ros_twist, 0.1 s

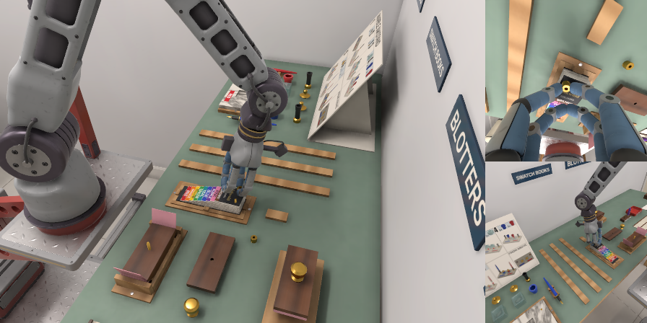R 648 139 910, -24 -11 -96, 42 -91 0, 8, tips 18 -11 146, 18 13 146, -18 6 143, -18 -5 143. Base. Camera 845 -433 1498, -22 73 -65, 96 29 0

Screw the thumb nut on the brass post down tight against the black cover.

twist: {linear: {x: -0.004, y: 0.031, z: 0.005}, angular: {x: 0.09, y: 0.02, z: -2.04}}
gripper: {position: 0.000}
thumb: {thumb_x: 0.000, thumb_y: 0.000, thumb_z: 0.000}
index: {index_x: 0.000, index_y: 0.000, index_z: 0.000}
middle: {middle_x: 0.000, middle_y: 0.000, middle_z: 0.000}
ring: {ring_x: 0.000, ring_y: 0.000, ring_z: 0.000}
cmd_vel: {linear: {x: 0.000, y: 0.000}, angular: {z: 0.00}}
